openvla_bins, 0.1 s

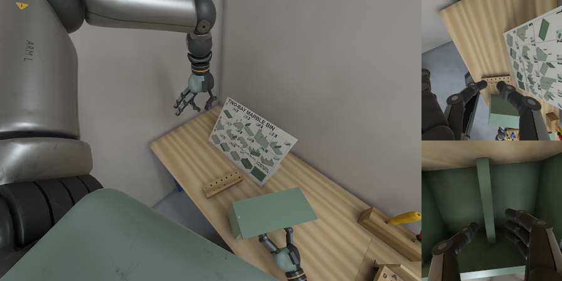R 232 319 601, -27 -75 61, -96 20 -18, 49, tips 0 -34 145, 23 32 146, 0 32 147, -23 33 146. L -34 -135 626, 0 64 77, 96 -22 19, 16, tips 0 18 145, 23 -102 129, 0 -16 147, -23 -102 129. Base. Camera 774, 0 -64 -77

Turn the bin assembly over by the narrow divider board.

127 124 132 128 128 128 87 128 122 129 128 130 128 128 130 128 128 130 128 128 128 128 128 128 128 33 128 128 128 128 128 128 128 128 128 128 128 128 128 128 128
